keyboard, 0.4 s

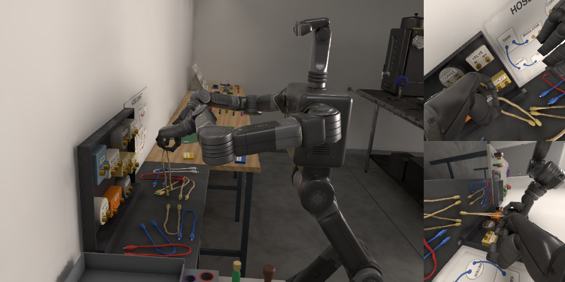R -141 467 1551, -70 70 -16, 23 0 -97, 10, tips 17 29 107, 18 64 108, 6 43 74, -10 40 66, -21 39 60. L -163 477 1394, -28 95 13, 94 30 -13, 0, tips 19 -37 107, 22 -52 109, 7 -45 62, -10 -43 56, -22 -42 51. Base. Camera 1513, 1 29 96, 100 -4 0

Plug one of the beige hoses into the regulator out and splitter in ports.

L> a33 r21 s48
